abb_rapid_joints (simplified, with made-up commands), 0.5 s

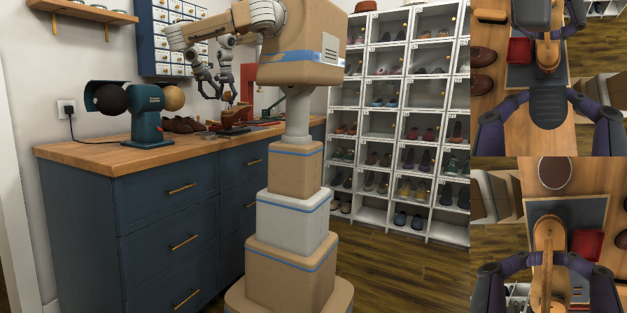R joints 102 -6 -112 65 -77 21 165, 429 -79 1076, -3 -5 -100, 100 -8 -2, 2, tips 0 -11 128, 0 8 129. L joints 78 23 -71 85 -72 4 150, 430 43 1107, 0 -57 -82, -100 -1 0, 47, tips 0 31 146, 0 -32 146. Torso joints 663. Base. Camera -510 1153 1135, 57 -79 -22, -81 -59 0
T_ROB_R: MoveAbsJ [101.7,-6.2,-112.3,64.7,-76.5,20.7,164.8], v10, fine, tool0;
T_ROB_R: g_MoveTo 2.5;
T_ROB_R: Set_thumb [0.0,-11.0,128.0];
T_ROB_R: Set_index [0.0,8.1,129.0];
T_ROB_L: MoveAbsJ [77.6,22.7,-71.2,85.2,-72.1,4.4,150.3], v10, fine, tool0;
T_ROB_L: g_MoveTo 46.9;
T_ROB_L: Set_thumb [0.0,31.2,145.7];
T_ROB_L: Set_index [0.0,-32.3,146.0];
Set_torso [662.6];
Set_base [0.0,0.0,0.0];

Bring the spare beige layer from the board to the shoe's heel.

T_ROB_R: MoveAbsJ [97.1,5.5,-96.4,85.5,-82.4,-0.5,173.3], v200, fine, tool0;
T_ROB_R: g_MoveTo 0.0;
T_ROB_R: Set_thumb [0.0,-3.7,123.9];
T_ROB_R: Set_index [0.0,-3.2,122.5];
T_ROB_L: MoveAbsJ [77.6,22.7,-71.2,85.2,-72.2,4.4,150.3], v10, fine, tool0;
T_ROB_L: g_MoveTo 32.4;
T_ROB_L: Set_thumb [0.0,1.1,134.7];
T_ROB_L: Set_index [0.0,12.6,125.1];
Set_base [0.1,0.0,0.0];
